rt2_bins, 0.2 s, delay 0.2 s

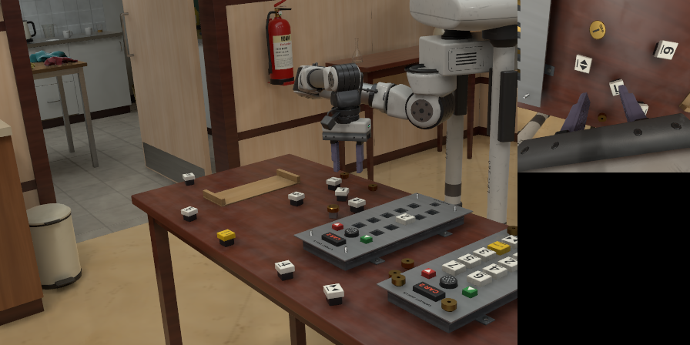R 495 145 99, 0 1 -100, 88 -47 0, 48. Base. Camera 781 1646 585, -4 -95 -30, -99 7 -8

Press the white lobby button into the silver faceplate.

0 129 126 116 128 128 130 144 128 128 128
